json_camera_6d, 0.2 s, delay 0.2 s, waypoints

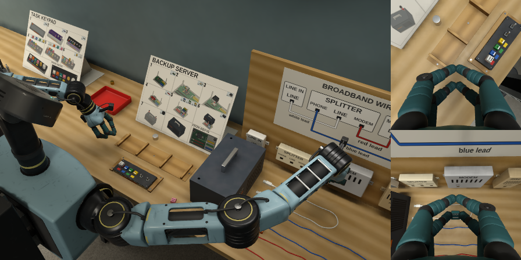R 421 131 1104, 32 26 91, 84 37 -40, 0, tips 19 -6 130, 19 7 130, -19 13 131, -19 -15 131. L -338 13 1404, 39 65 65, 5 69 -72, 0, tips 19 7 130, 19 -7 130, -19 -6 130, -19 7 130. Base. Camera 1872, 0 -73 -69
{"right": {"position": [0.421, 0.131, 1.104], "rotation": [0.442, -0.892, 0.093, 0.837, 0.373, -0.401], "gripper": 0.000, "thumb": [0.019, -0.006, 0.130], "index": [0.019, 0.007, 0.130], "middle": [-0.019, 0.013, 0.131], "ring": [-0.019, -0.015, 0.131]}, "left": {"position": [-0.338, 0.013, 1.404], "rotation": [0.918, -0.319, -0.235, 0.054, 0.688, -0.724], "gripper": 0.000, "thumb": [0.019, 0.007, 0.130], "index": [0.019, -0.007, 0.130], "middle": [-0.019, -0.006, 0.130], "ring": [-0.019, 0.007, 0.130]}, "base": [0.000, 0.000, 0.000]}

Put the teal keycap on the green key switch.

{"right": {"position": [0.404, 0.107, 1.089], "rotation": [0.446, -0.890, 0.093, 0.835, 0.376, -0.403], "gripper": 0.000, "thumb": [0.019, -0.004, 0.130], "index": [0.019, 0.003, 0.129], "middle": [-0.019, 0.007, 0.129], "ring": [-0.019, -0.009, 0.129]}, "left": {"position": [-0.339, 0.013, 1.404], "rotation": [0.918, -0.316, -0.241, 0.047, 0.688, -0.724], "gripper": 0.001, "thumb": [0.019, 0.005, 0.130], "index": [0.019, -0.002, 0.128], "middle": [-0.019, -0.003, 0.129], "ring": [-0.019, 0.003, 0.129]}, "base": [0.000, 0.001, 0.000]}
